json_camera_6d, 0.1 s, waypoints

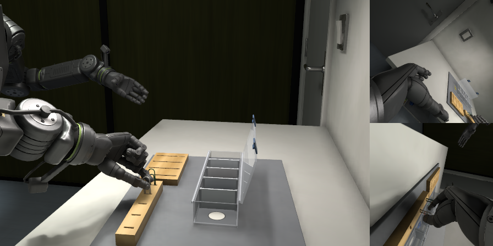R -67 97 635, 81 58 2, 15 -25 96, 5, tips 13 26 105, 13 52 105, 6 36 62, -8 34 56, -18 33 50. L -161 -103 1101, 27 32 -91, -87 -32 -37, 81, tips 13 10 103, 18 -89 104, 3 -89 105, -11 -90 102, -24 -88 86. Base. Camera 302, -1 -97 -25
{"right": {"position": [-0.067, 0.097, 0.635], "rotation": [-0.559, 0.777, 0.290, 0.154, -0.246, 0.957], "gripper": 0.005, "thumb": [0.013, 0.026, 0.105], "index": [0.013, 0.052, 0.105], "middle": [0.006, 0.036, 0.062], "ring": [-0.008, 0.034, 0.056], "little": [-0.018, 0.033, 0.050]}, "left": {"position": [-0.161, -0.103, 1.101], "rotation": [0.407, -0.893, -0.194, -0.873, -0.317, -0.370], "gripper": 0.081, "thumb": [0.013, 0.010, 0.103], "index": [0.018, -0.089, 0.104], "middle": [0.003, -0.089, 0.105], "ring": [-0.011, -0.090, 0.102], "little": [-0.024, -0.088, 0.086]}, "base": [0.000, 0.000, 0.000]}

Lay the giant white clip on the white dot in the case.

{"right": {"position": [-0.067, 0.098, 0.635], "rotation": [-0.563, 0.775, 0.286, 0.153, -0.243, 0.958], "gripper": 0.004, "thumb": [0.013, 0.029, 0.105], "index": [0.013, 0.050, 0.106], "middle": [0.006, 0.036, 0.062], "ring": [-0.008, 0.034, 0.056], "little": [-0.018, 0.033, 0.050]}, "left": {"position": [-0.161, -0.103, 1.101], "rotation": [0.406, -0.893, -0.194, -0.874, -0.317, -0.369], "gripper": 0.081, "thumb": [0.013, 0.010, 0.103], "index": [0.018, -0.089, 0.104], "middle": [0.003, -0.089, 0.105], "ring": [-0.011, -0.090, 0.102], "little": [-0.024, -0.088, 0.086]}, "base": [0.000, 0.000, 0.000]}
